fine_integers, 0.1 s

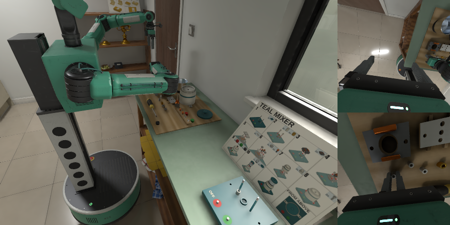R 506 169 30, 1 0 -100, 0 -100 0, 13. L 553 459 313, 0 0 -100, 0 -100 0, 110. Base. Camera 183 -943 647, 30 77 -57, 94 -35 3
50612,16918,2973,-31404,-39,-137,1300,55315,45906,31267,31396,-1,-29,11000,0,0,0

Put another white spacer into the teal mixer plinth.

50625,16902,4185,-31390,-37,-148,987,55305,45895,31273,31406,-1,-14,11000,3,-4,2
